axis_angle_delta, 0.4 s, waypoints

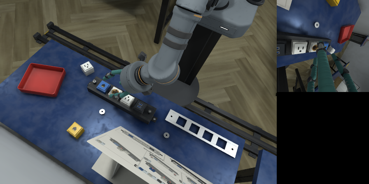R 604 -180 104, 0 -59 -81, 87 -40 30, 70. Camera 916 53 751, -46 -18 -87, -49 87 8

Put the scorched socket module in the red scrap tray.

position: 0.1 -0.1 -0.4; rotation: -0.97 -0.23 0.05 1.0
